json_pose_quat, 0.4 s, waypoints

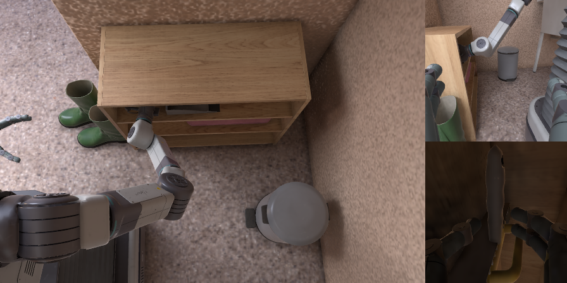R 659 -347 481, 95 -16 -27, 27 -3 96, 37, tips 0 -28 145, 12 26 146, -12 27 146. L 432 90 589, -15 -99 -7, -99 15 -8, 126, tips 0 75 145, 12 -74 147, -12 -74 147. Camera 88 -535 1676, 27 -3 -96, -4 -100 2
{"right": {"position": [0.659, -0.347, 0.481], "rotation": [0.466, 0.605, 0.518, 0.386], "gripper": 0.037, "thumb": [0.000, -0.028, 0.145], "index": [0.012, 0.026, 0.146], "middle": [-0.012, 0.027, 0.146]}, "left": {"position": [0.432, 0.090, 0.589], "rotation": [0.500, 0.456, -0.571, 0.466], "gripper": 0.126, "thumb": [0.000, 0.075, 0.145], "index": [0.012, -0.074, 0.147], "middle": [-0.012, -0.074, 0.147]}}

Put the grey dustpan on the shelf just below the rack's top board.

{"right": {"position": [0.518, -0.327, 0.514], "rotation": [0.483, 0.614, 0.500, 0.373], "thumb": [0.000, -0.027, 0.145], "middle": [-0.012, 0.028, 0.146]}}
